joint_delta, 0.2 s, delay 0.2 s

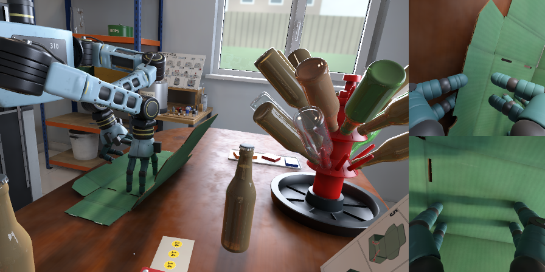R joints 87 15 -109 85 -92 71 153, 463 -24 765, 1 -1 -100, -14 99 -1, 107, tips 19 -60 131, 19 64 130, -19 62 131, -19 -59 132. L joints 86 20 -114 124 -123 91 123, 351 76 772, 35 23 -91, 90 18 39, 28, tips 19 25 109, 19 -19 105, -19 -30 114, -19 25 109. Torso joints 621. Base. Camera 811 -697 1136, -23 93 -29, 96 26 7

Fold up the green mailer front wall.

R488499492492495491486498t500498500i500497502m500498501r500500500 L559654519513553316225513t500499499i500483511m500512488r500500499 T499 B500500500
